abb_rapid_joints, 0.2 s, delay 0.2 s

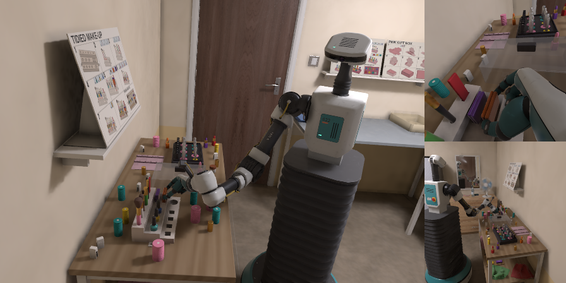R joints 27 15 72 -43 -102 152, 466 -522 70, 37 -62 -69, -86 -50 -1, 32, tips 15 15 124, 15 78 125, 7 45 63, -10 43 56, -22 42 51. Torso joints 312. Base. Camera 1313 104 751, -82 -42 -39, -49 87 8
MoveAbsJ [27.4,15.5,71.5,-42.6,-102.1,151.7], vmax, fine, tool0;
g_MoveTo 32.2;
Set_thumb [14.5,14.6,123.9];
Set_index [14.7,78.3,125.2];
Set_middle [6.7,45.1,62.8];
Set_ring [-10.1,42.8,55.9];
Set_little [-22.1,42.3,50.8];
Set_torso [312.4];
Set_base [0.0,0.0,0.0];

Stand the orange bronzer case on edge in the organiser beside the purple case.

MoveAbsJ [28.3,15.4,69.4,-42.2,-101.9,151.2], vmax, fine, tool0;
g_MoveTo 17.0;
Set_thumb [15.0,19.2,123.4];
Set_index [15.2,74.4,124.7];
Set_middle [6.7,45.2,62.7];
Set_ring [-10.2,43.0,55.8];
Set_little [-21.7,42.3,50.7];
Set_base [0.1,0.0,0.0];
